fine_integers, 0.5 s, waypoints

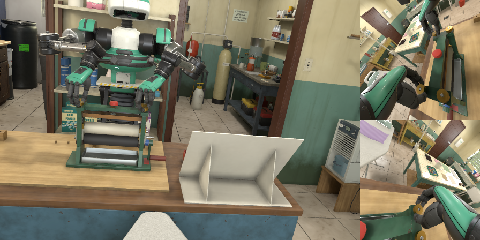R 608 -129 279, 1 0 -100, 87 -50 1, 21, tips 13 28 124, 24 64 125, 6 63 125, -10 42 57, -22 41 52. L 605 121 279, 0 1 -100, -65 76 0, 19, tips 16 -30 123, 23 -63 125, 6 -64 124, -10 -41 57, -21 -39 52. Base. Camera 1789 89 630, -94 14 -31, 11 99 12
60827,-12891,27900,27118,15691,179,2079,1346,2817,12424,2371,6446,12474,612,6346,12457,-1032,4240,5703,-2173,4148,5203,60484,12145,27857,-10893,29400,87,1903,1609,-2972,12342,2327,-6332,12490,587,-6418,12450,-969,-4071,5727,-2117,-3948,5229,0,0,0

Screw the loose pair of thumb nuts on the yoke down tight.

60942,-12802,27997,28853,12166,69,2636,1394,2487,12446,2331,6724,12485,611,6673,12547,-1036,4146,5701,-2178,4063,5196,60731,12251,27860,-7155,30542,-66,2337,1626,-2806,12378,2375,-6622,12521,592,-6555,12485,-982,-4090,5691,-2063,-3930,5271,-2,6,9
